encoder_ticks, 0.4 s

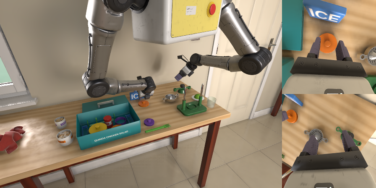R joints -43 14 17 124 43 -49 147, 237 -342 161, 61 21 -77, 32 -95 0, 70. L joints 28 12 -98 91 -13 -68 -95, 316 -67 68, 59 -22 -78, -34 -94 0, 46. Torso joints 581. Base. Camera -414 491 568, 71 -52 -46, -61 -79 -5
1556,2208,2243,3462,2534,1490,3718,70,2363,2183,935,3078,1896,1275,962,46,581,0,0,2048

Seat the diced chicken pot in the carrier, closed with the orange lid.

1556,2208,2243,3462,2534,1490,3718,70,2362,2177,935,3059,1895,1288,965,46,581,0,0,2048
